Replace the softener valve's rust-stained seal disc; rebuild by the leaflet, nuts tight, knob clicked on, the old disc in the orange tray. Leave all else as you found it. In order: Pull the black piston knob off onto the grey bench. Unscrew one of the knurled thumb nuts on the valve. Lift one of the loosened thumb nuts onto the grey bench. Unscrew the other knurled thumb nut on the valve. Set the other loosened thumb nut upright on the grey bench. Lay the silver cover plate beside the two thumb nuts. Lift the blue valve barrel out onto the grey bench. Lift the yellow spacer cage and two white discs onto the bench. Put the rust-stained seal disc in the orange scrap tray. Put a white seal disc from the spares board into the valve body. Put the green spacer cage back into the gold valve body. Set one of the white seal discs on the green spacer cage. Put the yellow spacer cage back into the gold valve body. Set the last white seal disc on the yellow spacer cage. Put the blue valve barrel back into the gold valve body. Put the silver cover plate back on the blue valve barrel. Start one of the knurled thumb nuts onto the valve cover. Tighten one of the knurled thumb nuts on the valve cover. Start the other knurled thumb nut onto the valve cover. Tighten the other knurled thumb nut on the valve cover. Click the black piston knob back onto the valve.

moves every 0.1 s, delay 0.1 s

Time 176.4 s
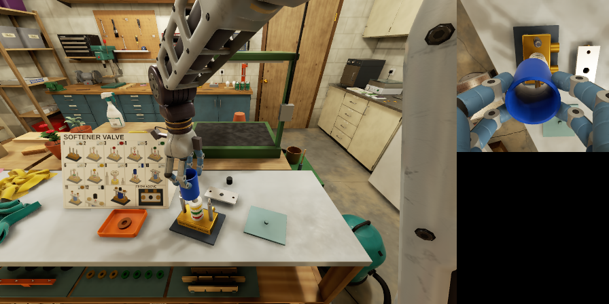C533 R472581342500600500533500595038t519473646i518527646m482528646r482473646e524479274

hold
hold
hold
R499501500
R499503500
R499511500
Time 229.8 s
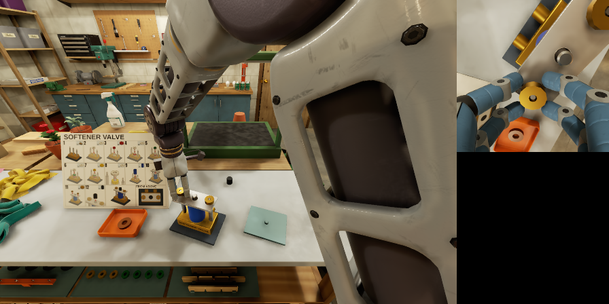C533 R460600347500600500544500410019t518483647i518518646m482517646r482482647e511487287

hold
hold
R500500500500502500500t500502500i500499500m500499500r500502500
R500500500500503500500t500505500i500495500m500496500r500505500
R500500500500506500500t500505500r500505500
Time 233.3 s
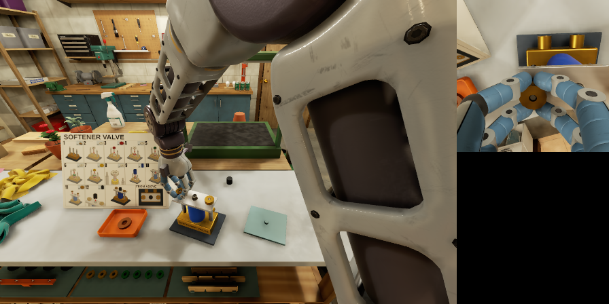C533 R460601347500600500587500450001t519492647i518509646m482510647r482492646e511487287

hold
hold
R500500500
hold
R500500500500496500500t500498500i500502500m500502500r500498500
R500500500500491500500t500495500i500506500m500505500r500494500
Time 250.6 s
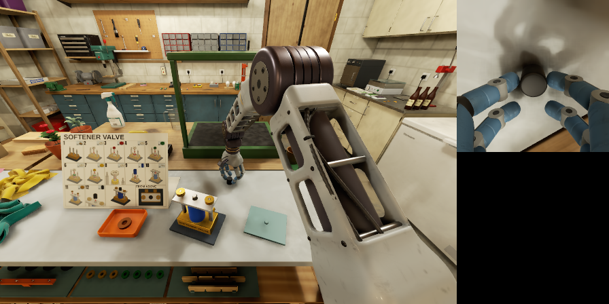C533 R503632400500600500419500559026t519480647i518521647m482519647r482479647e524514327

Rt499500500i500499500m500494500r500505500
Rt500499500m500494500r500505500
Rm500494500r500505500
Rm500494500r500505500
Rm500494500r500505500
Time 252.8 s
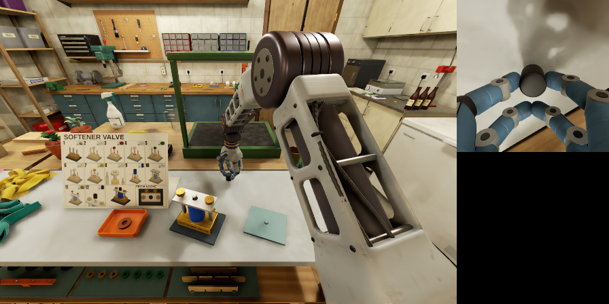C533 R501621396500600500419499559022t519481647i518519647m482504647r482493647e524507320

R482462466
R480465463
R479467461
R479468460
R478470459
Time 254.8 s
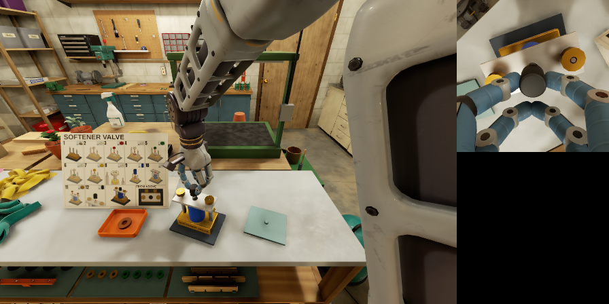C533 R475593346500600500419500558020t519482646i518518646m482503646r482493646e521482281

R499508500t500532482i500455471
R500509500
R501509500
R500508500
R500507500
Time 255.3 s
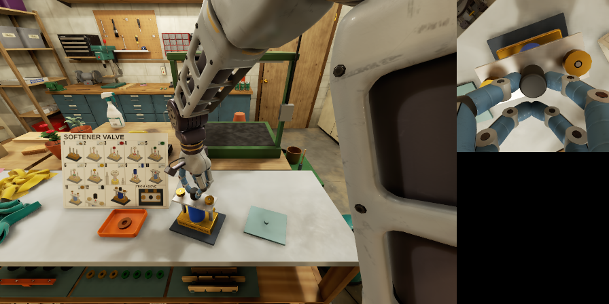C533 R475598346500600500419500558020t519483646i518518646m482502646r482493646e520483283

R500507500
R500509500
R500509500
hold
R500504500
R500500500
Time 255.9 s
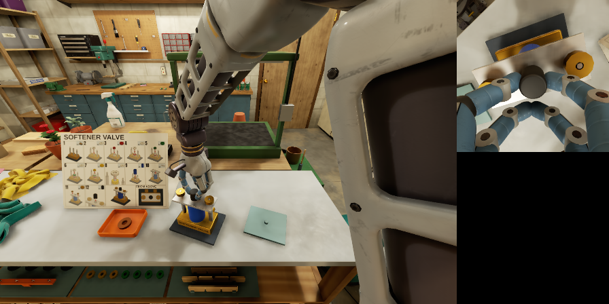C533 R475598346499600499419500558020t519483646i518518646m482502646r482493646e520483283

R500498500
R500496500
R500496500
R500496500
hold
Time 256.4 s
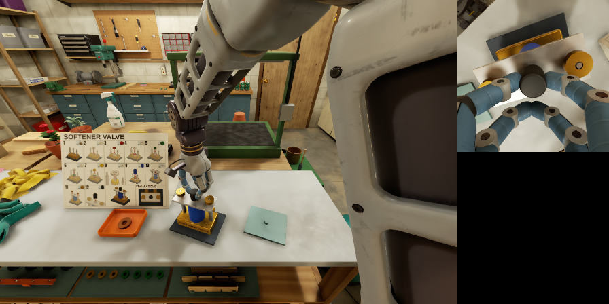C533 R475598346500600500419500558020t519483646i518518646m482502646r482493646e520483282

hold
R500497500t500517493i500475489m500476486r500524487
Rt500501500i500499500m500499500r500501500
Rt500499500i500501500m500501500r500499500
hold
Rt500500499i500500499m500500499r500500499
Rt500500499m500500499
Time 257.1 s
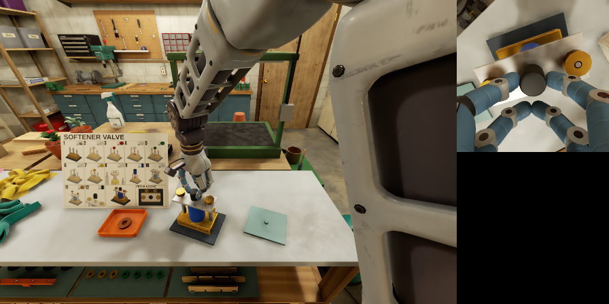C533 R475597346500600500419500558025t519480646i518521647m482505647r482491647e520482282

Rt500496499i500504499m500504499r500496499
R500499500t500491500i500508500m500511500r500489500
R500492500t500488500i500511500m500517500r500482500
R500482500t500488501i500511501m500522501r500482501
R500469500t500489500i500511500m500520500r500484500
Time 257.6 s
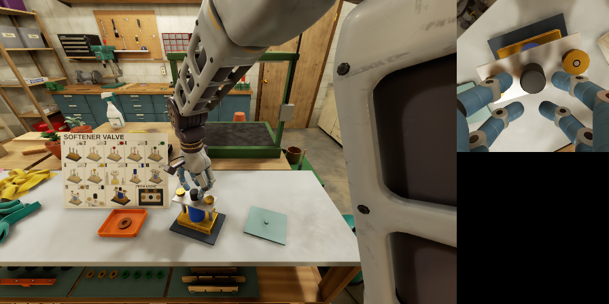C533 R475593346500600500419500558047t519468646i518531647m482521647r482475646e521482281

R500460500t500494500i500507500r500490500
R500462500t500498500i500503500
R500471500t500501500i500499500m500503500
R500484500t500502500i500498500
Rt500503500i500497500
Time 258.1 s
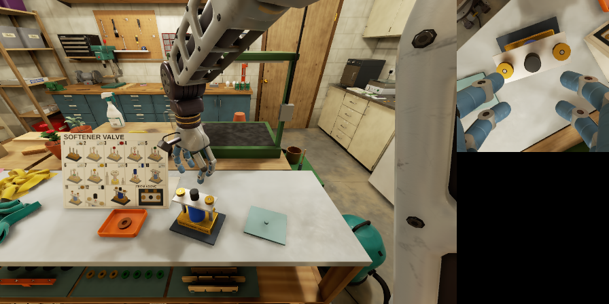C533 R475577346500600500419500558058t519463646i518536647m482534647r482466646e525479275

Ri500498500
hold
hold
hold
hold
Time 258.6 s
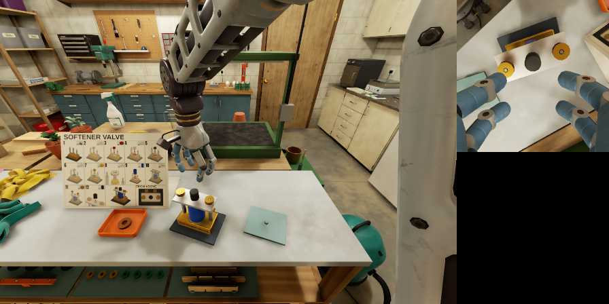C533 R475577346500600500419500558054t519465646i518535647m482534647r482466646e525479275

hold
hold
hold
hold
hold
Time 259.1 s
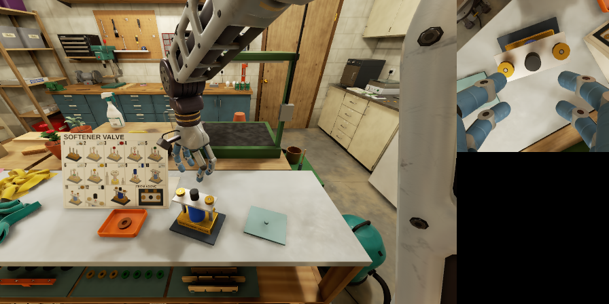C533 R475577346500600500419500558054t519465646i518535647m482534647r482466646e525479275

done
